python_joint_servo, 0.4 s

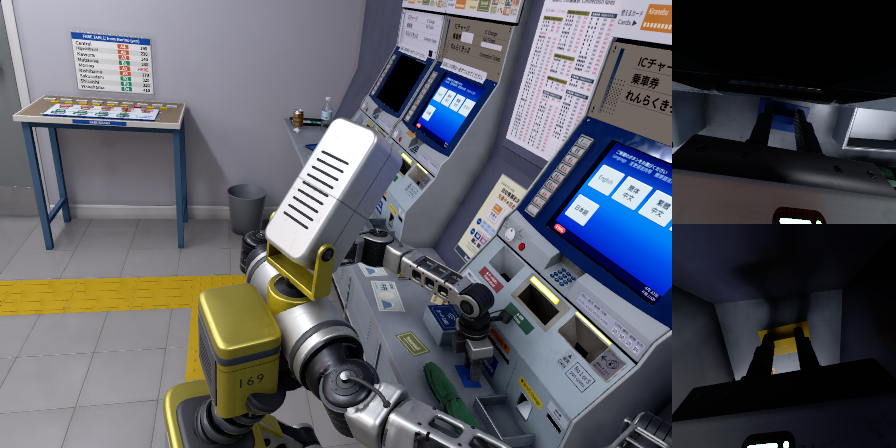R joints 113 67 -123 82 -84 69 -160, 499 -463 22, 20 -3 -98, -13 -99 0, 29. L joints 87 -1 -87 76 76 -85 56, 475 -93 21, 19 -7 -98, -36 -93 0, 29. Torso joints 239. Base. Camera -260 -638 778, 45 78 -44, 89 -45 11
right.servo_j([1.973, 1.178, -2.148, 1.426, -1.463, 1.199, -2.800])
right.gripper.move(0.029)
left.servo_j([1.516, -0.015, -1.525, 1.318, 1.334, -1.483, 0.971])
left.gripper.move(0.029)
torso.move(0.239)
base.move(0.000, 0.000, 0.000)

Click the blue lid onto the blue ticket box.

right.servo_j([2.041, 1.202, -2.120, 1.461, -1.470, 1.290, -2.789])
right.gripper.move(0.024)
left.servo_j([1.563, -0.004, -1.480, 1.351, 1.370, -1.541, 0.984])
left.gripper.move(0.024)
